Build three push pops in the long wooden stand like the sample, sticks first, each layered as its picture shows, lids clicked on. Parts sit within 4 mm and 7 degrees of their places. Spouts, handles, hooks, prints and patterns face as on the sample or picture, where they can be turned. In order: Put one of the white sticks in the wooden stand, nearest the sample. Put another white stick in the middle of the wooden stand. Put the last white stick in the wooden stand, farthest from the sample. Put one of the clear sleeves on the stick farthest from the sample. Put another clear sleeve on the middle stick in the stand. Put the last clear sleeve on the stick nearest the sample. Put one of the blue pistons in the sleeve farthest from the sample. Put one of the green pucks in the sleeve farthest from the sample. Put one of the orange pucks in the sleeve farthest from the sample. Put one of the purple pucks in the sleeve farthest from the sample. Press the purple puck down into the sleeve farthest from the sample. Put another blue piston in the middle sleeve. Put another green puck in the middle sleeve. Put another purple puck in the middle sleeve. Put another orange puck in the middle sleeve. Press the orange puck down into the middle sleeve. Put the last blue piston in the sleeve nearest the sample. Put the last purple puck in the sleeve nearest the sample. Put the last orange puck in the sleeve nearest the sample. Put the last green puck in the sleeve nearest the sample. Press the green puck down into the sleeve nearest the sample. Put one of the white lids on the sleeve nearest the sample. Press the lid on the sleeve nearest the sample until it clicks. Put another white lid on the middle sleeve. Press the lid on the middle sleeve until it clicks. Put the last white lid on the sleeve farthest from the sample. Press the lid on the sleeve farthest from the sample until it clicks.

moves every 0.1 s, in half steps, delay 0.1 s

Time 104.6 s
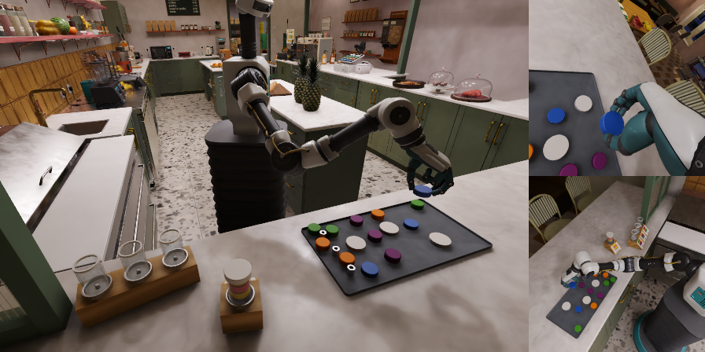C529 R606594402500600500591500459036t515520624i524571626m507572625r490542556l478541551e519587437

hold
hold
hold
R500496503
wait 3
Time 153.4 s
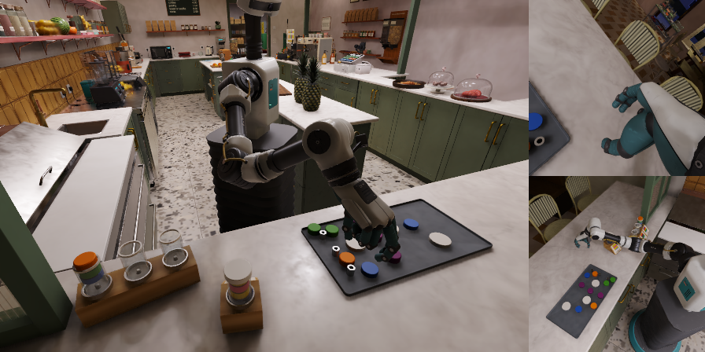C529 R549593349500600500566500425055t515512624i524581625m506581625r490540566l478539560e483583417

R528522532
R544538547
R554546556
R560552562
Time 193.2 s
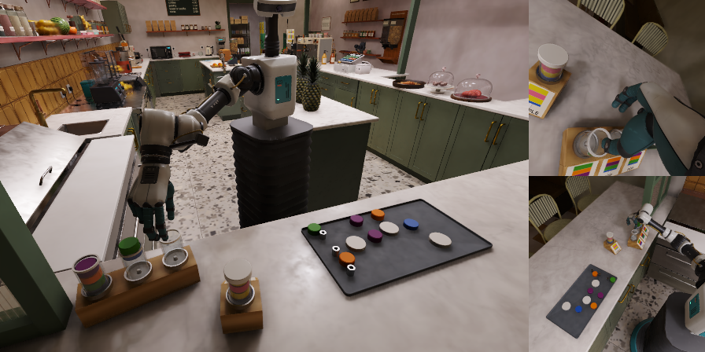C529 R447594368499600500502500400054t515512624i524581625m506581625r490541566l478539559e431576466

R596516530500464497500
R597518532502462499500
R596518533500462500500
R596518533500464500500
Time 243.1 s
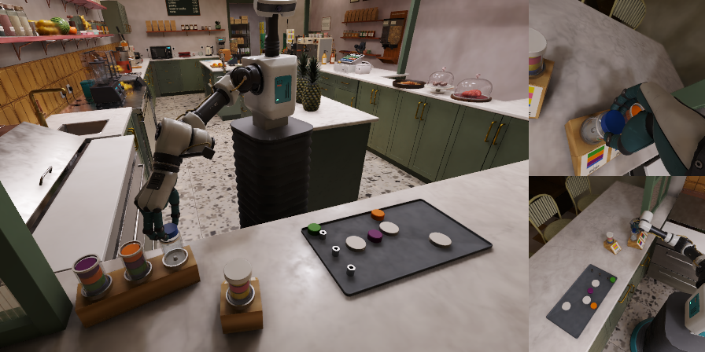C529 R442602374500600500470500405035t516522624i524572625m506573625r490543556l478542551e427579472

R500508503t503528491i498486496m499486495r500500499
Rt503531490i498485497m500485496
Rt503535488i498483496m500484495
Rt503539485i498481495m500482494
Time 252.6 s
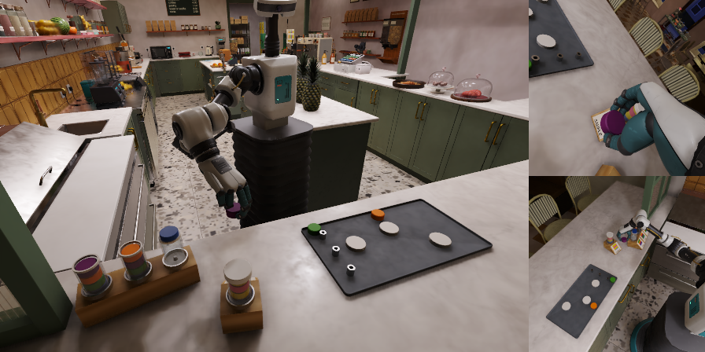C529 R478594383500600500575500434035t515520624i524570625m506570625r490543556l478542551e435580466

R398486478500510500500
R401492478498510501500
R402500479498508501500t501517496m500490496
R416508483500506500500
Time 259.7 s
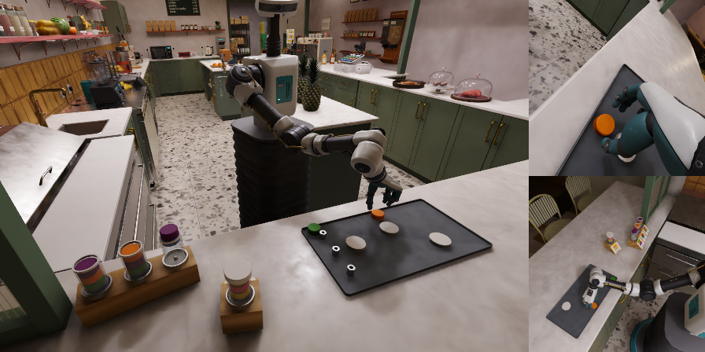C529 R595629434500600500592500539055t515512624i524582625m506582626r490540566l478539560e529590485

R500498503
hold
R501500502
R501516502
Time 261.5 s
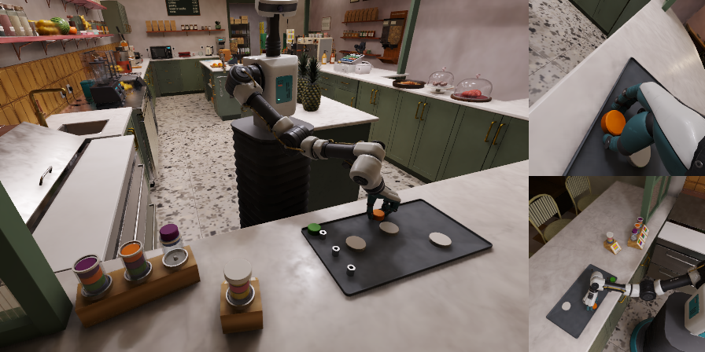C529 R595639434500600500592500538041t515518624i524574625m506574626r490540566l478539560e529590486

Rt499499500i500495500m500499500
Ri500495500
Rt500505499i500499500m500497499
Rt501514498i499498499m500494498r500500498l501501498
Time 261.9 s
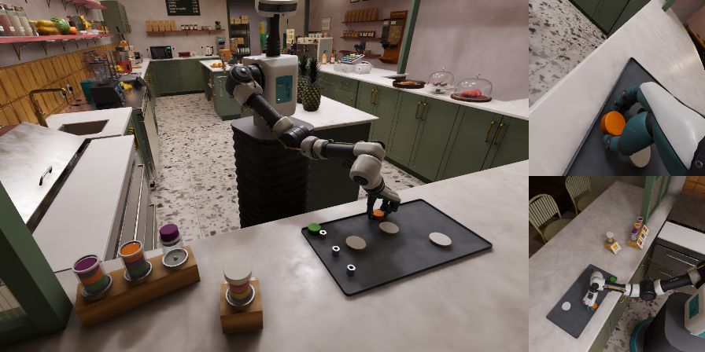C529 R595639434500600500592500538038t515517625i524569626m506572626r490540566l478539560e529590486

R500494503t502515497i499497499m500493498r500500497
R496474501500502500500t501513498i499495499r500500497l501501497
R486452496500504500500t501513498i499493499m500492498r500500497
R460436487500510500500r500500497l500500498
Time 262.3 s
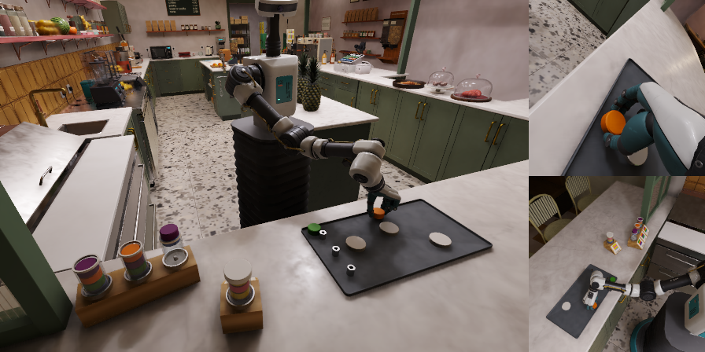C529 R595636433500600500593499538036t516520624i524571625m506571625r490540563l479540557e529591486

R435432477500516500500r500500497l500500498
R418436471500520500500t501515497r500500497l500500498
R411446469501522502500t501517496i499493498m500491497r500501497l500501498
R406452466501524502500t501518496i499492498l500501498
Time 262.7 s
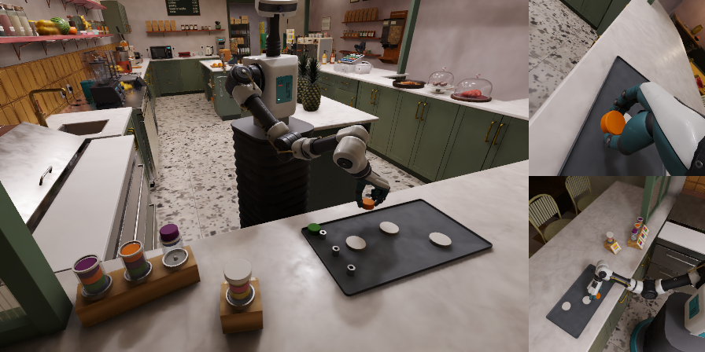C529 R580622428501600500597499526035t515520624i524570626m506571626r490540559l479540554e523596485

R406454466500524503500r500501498l500501498
R406458466500524503500l500501498
R405460464500524500500r499501499
R403464465500524500500
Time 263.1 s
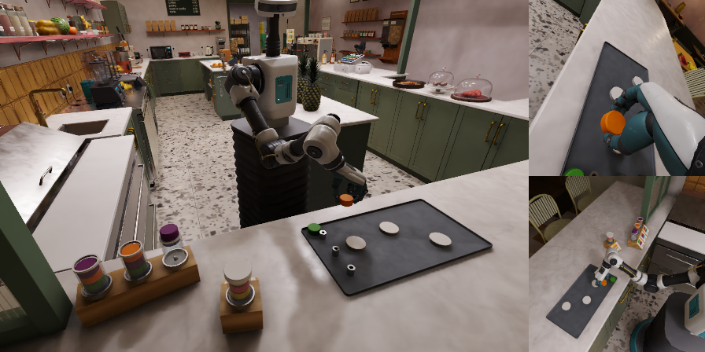C529 R562614421500600500600500510035t516520624i524570625m506571626r490541557l478542552e509601479

R403464465500524500500
R403466465501524502500r500501499
R403466463500524500500
R402468464500524500500
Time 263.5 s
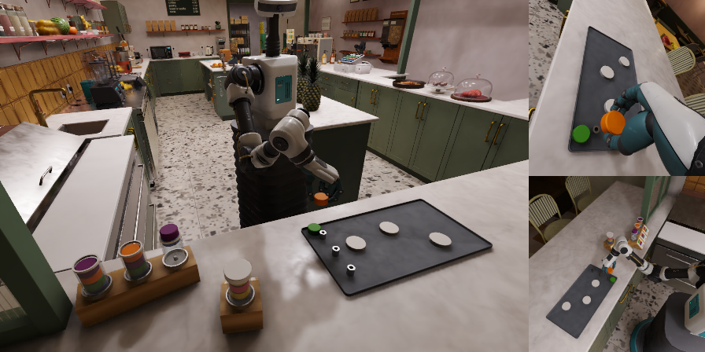C529 R538607412500600500599500489035t516520624i524570625m506571626r490542556l478542551e490602472

R403468465500524500500
R403470465500524500500
R402472464500524500500
R402472464500524500500
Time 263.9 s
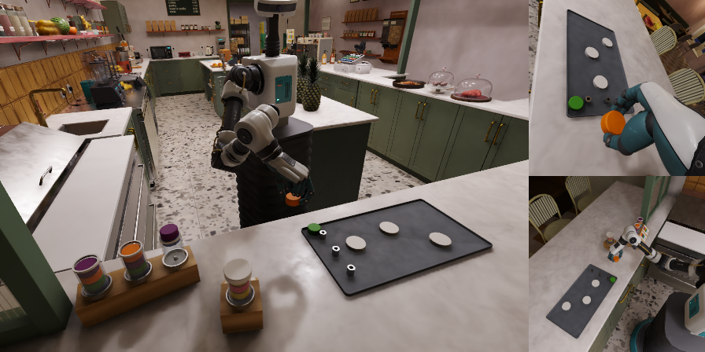C529 R517601403500600500596500472035t515520624i524570625m506571626r490543556l478542551e466598467

R402472464500524500500
R400472462500524500500
R402476464500524500500
R399478464498524501500
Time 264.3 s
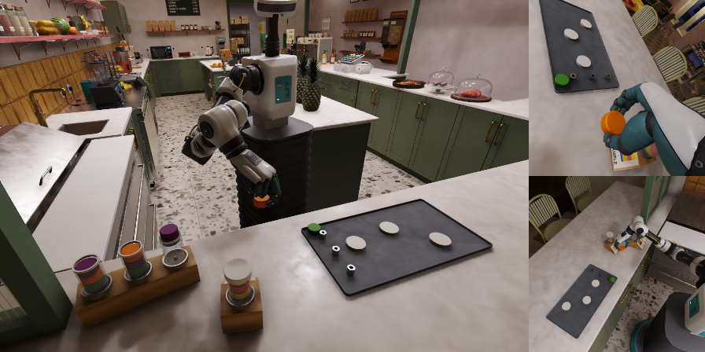C529 R495596395500600500589500455035t515520624i524570625m506571626r490543556l478542551e444587466

R399478464498524501500
R400480462500522500500
R400482462500522500500
R400486462498522501500
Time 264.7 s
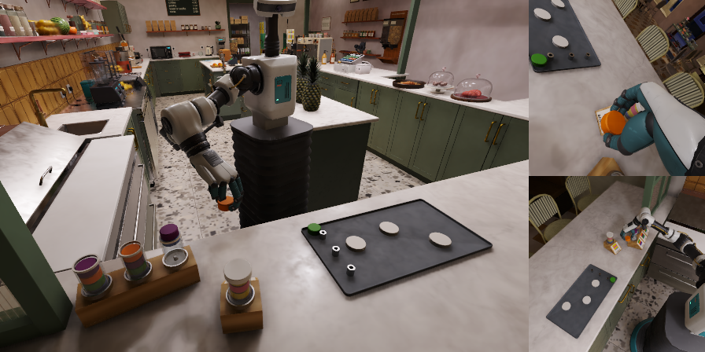C529 R476592388500600500581500442035t515520624i524570625m506571626r490543556l478542551e427574468

R402490464498520501500
R400498462500518500500
R407504464500516500500
R428512473498512501500
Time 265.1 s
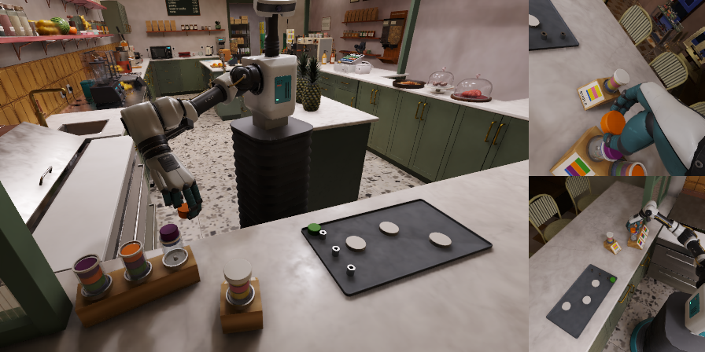C529 R451591378501600500570500429035t515520624i524570625m506571626r490543556l478542551e421566470

R450514483
R475506493
R493500501
hold
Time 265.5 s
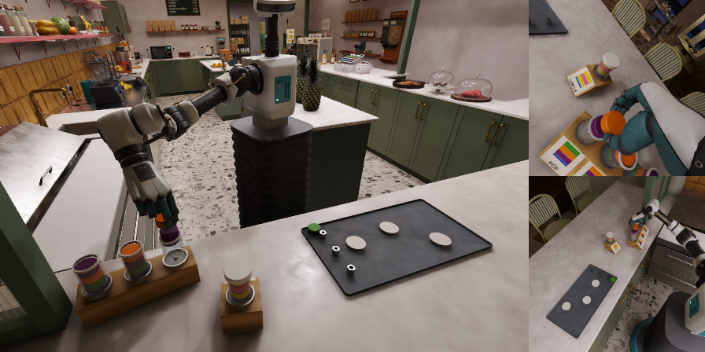C529 R442594374500600500568500426035t515520624i524570625m506571625r490543556l478542551e423566468

R502496506501502502500
hold
R503496503500500500500
hold
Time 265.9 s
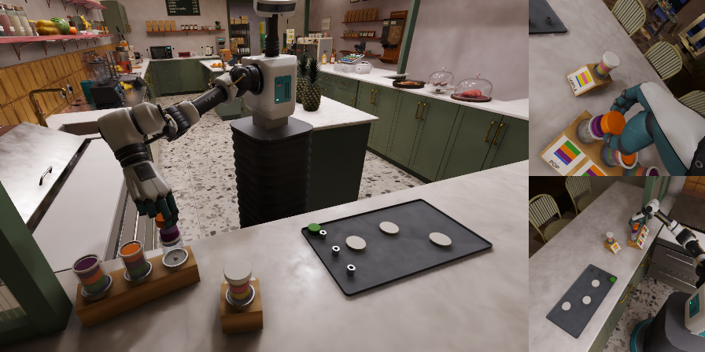C529 R441594374500600500567500426035t515520624i524570625m506571626r490543556l478542551e423566468

hold
R504512505t502522495i499490498m499488496
R505526503t503535488i498483495m499482493r500500501
R504528505t504541484i498480493m499479491
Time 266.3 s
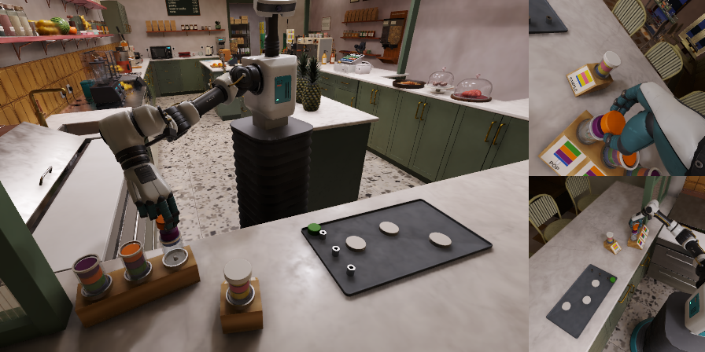C529 R442596374500600500567500426034t516521624i524570625m506570625r490543556l478542551e424566468

R501524504t504542483i498479493m500478491r500501500
R501526504i497479493
R501532504m499478491
R501524504
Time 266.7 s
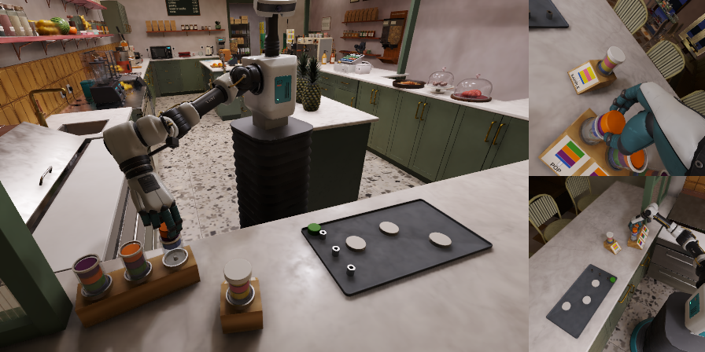C529 R442602374500600500567500426033t515522624i525569625m507570625r490543556l478542551e423568469

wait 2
Rt503532489i498484495m500483494
Rt501511498i499494499m500494498
Rt500499500i500501500m500501500
Rt500497500i500503500m500503500
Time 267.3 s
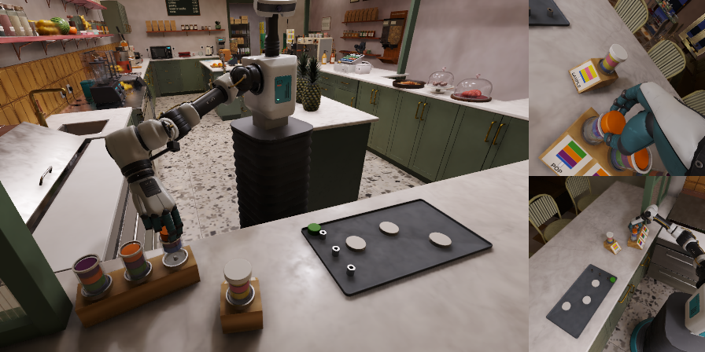C529 R442604374500600500567500426034t515521624i524569625m505570625r490543556l478542551e423569469

R500502503t500496500i500505500m500505501
Rt500490500i500513500m500513501r500498503l501498502
Rt500492500i500509500m501515501r500499503l500499502
Rt500497500m501514500r500498506l500498505
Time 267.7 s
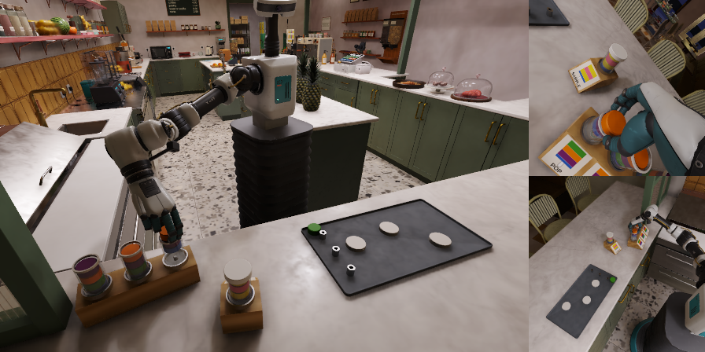C529 R442604374500600500567500426046t515515625i524577625m505575625r490543557l478541552e423569469

Rm502508500r500499504l500500504
Rt500502500m501503500l500500502
R501494504m500495500r500500502l500500502
R501478504m499494500r500500502
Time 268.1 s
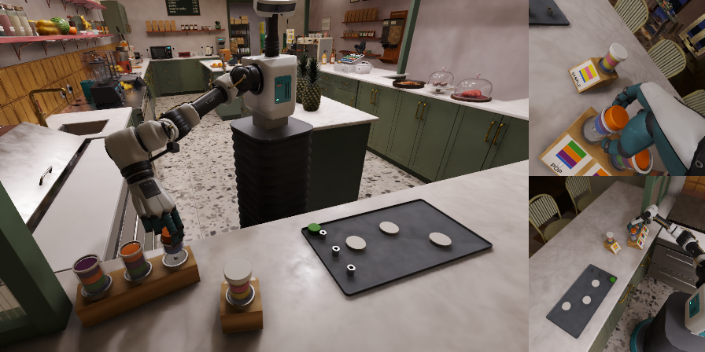C529 R442604374500600500567500426058t515512624i524582625m507588625r490541562l478540556e423569469

R504460505m500495500r500500502
R518454511500496500500r500500502l501500501
R536462519500490500500l501500501
R562478531500482500500
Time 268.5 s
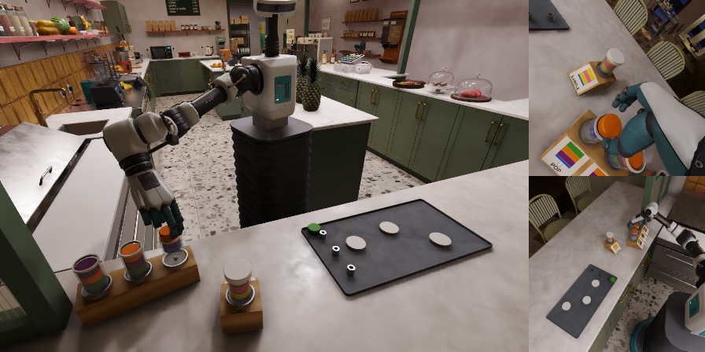C529 R443598375500600500568500427055t515512624i524582625m507582625r490541565l478540558e423567469

R584490541500476500500l500499501
R595502544500474500500
R596510546500472500500
R596518546502472499500
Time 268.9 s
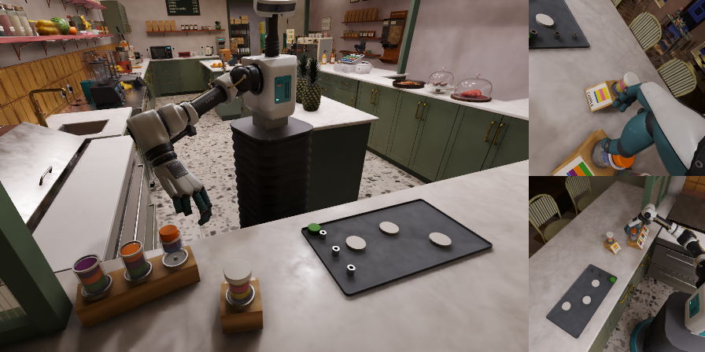C529 R459596382499600500579500439055t515512624i524582625m507582625r490541566l478539559e422568470

R595522544502474499500
R595526542500474500500
R594528543500474500500
R594530543500474500500
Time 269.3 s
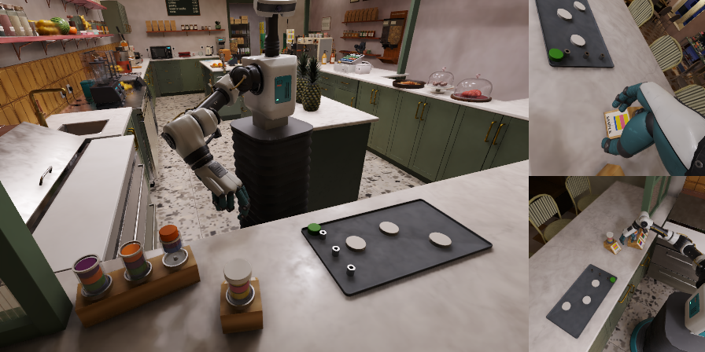C529 R480601391499600500590501456055t515512624i524582625m507582625r490541566l478539559e429578469

R591532543499474498500
R591536543500474500500
R588538543500476500500
R589538541500478500500
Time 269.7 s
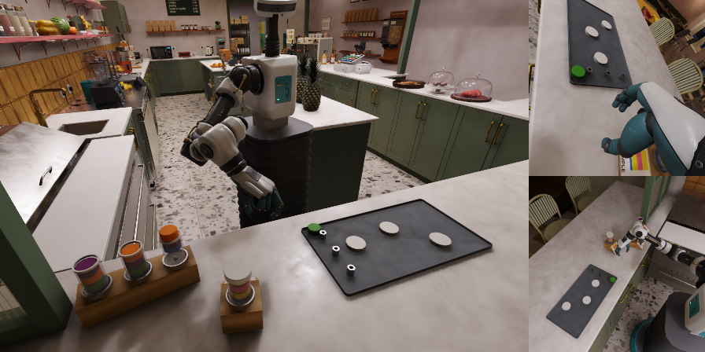C529 R499609399500600500597500474055t515512624i524582625m507582625r490541566l478539559e444592469

R589540541500478500500
R589544541500478500500
R585544540500478500500
R582542539500480500500
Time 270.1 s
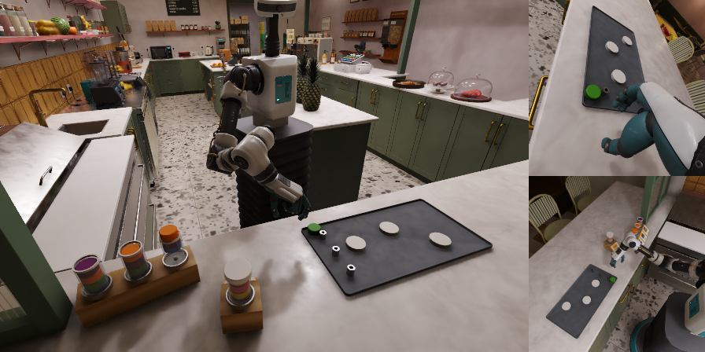C529 R519619408500600500600500491055t515512624i524582625m507582625r490541566l478539559e464603472

R580540539500484500500
R565528531500490500500
R548518524500494500500
R526508514
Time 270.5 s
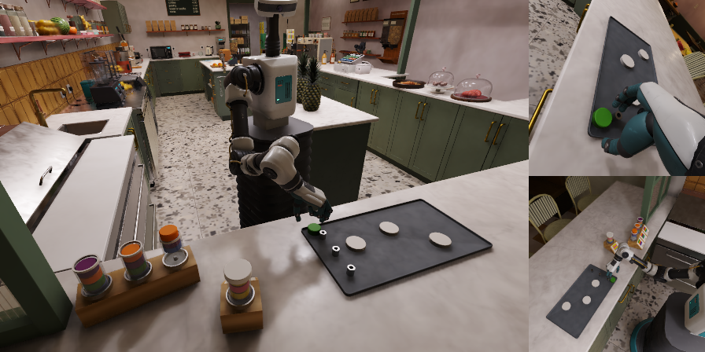C529 R535628415500600500600500503055t515512624i524582625m507582625r490541566l478539559e481609478

hold
hold
hold
hold
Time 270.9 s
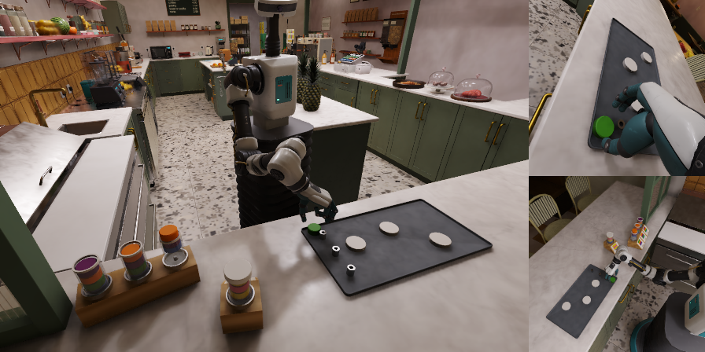C529 R539629417500600500600500504055t515512624i524582625m507582625r490541566l478539559e485610479

hold
R501514502
R500532500
R500538503499498498500
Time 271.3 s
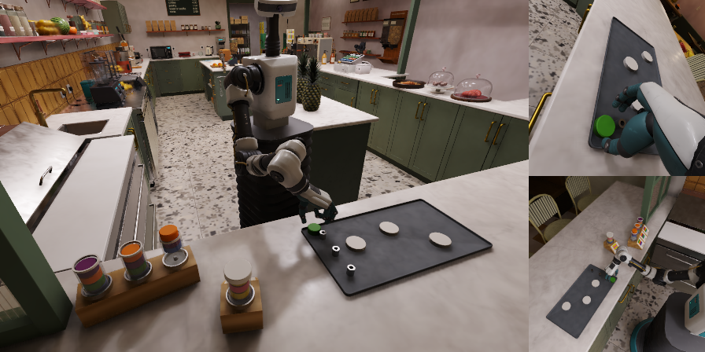C529 R539632416500600500600500504055t515512624i524582625m507582625r490541566l478539559e485610480

R500534503
R500518503500500500500
R500504503
hold
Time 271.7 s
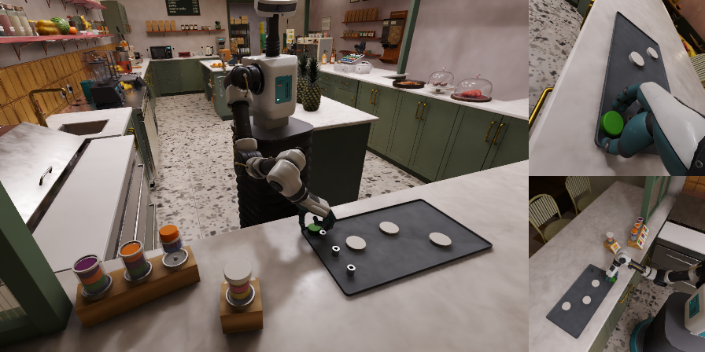C529 R538638416500600500600500504055t515512624i524582625m507582625r490541566l478539559e484611481

hold
Rt500505500i500495500m500495500
hold
Ri500495500m500495500
Rt500504500i500495500m500495500
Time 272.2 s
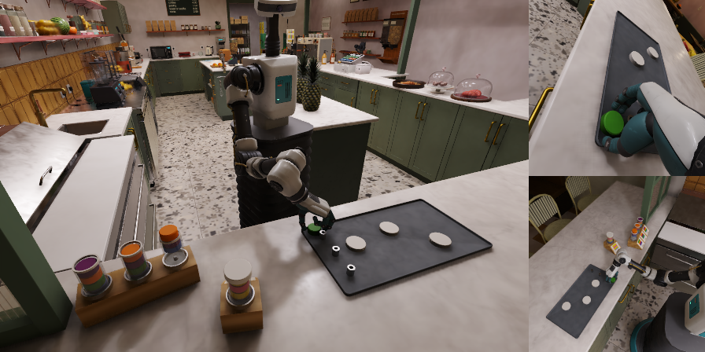C529 R538638416500600500600500504047t515516624i524577625m507578625r490541566l478539559e484611481

Rt500504500i500495500m500496500
Rt500504500i500495500m500496500
Rt500504500i500495500m500496500
Rt500499500i500501500m500495500
